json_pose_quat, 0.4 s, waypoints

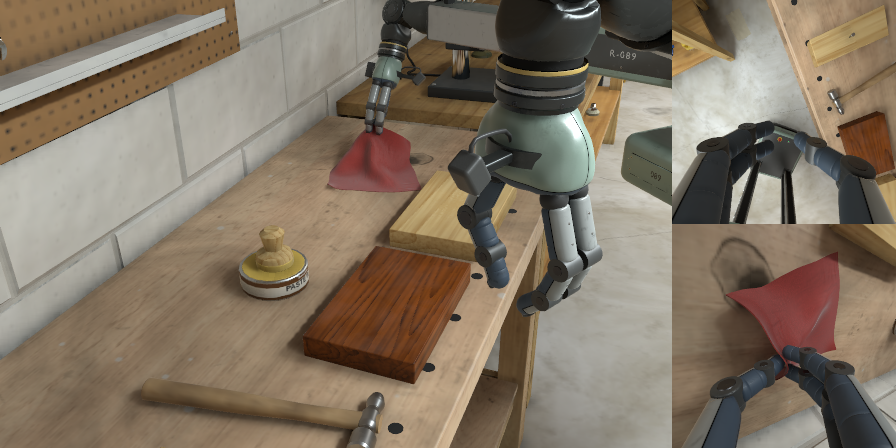R 424 -732 77, 38 28 -88, 49 75 45, 0, tips 0 -8 146, 12 7 147, -12 6 147. L 689 213 307, 2 -1 -100, 32 -95 2, 21, tips 0 20 145, 12 -18 146, -12 -18 146. Camera 969 612 615, -28 -84 -47, -94 34 -5
{"right": {"position": [0.424, -0.732, 0.077], "rotation": [0.140, 0.297, 0.924, 0.197], "gripper": 0.000, "thumb": [0.000, -0.008, 0.146], "index": [0.012, 0.007, 0.147], "middle": [-0.012, 0.006, 0.147]}, "left": {"position": [0.689, 0.213, 0.307], "rotation": [0.008, 0.987, 0.163, 0.007], "gripper": 0.021, "thumb": [0.000, 0.020, 0.145], "index": [0.012, -0.018, 0.146], "middle": [-0.012, -0.018, 0.146]}}

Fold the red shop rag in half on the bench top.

{"right": {"position": [0.424, -0.732, 0.076], "thumb": [0.000, 0.008, 0.138], "index": [0.012, -0.004, 0.142], "middle": [-0.012, -0.005, 0.142]}, "left": {"thumb": [0.000, 0.019, 0.145], "index": [0.012, -0.019, 0.146]}}
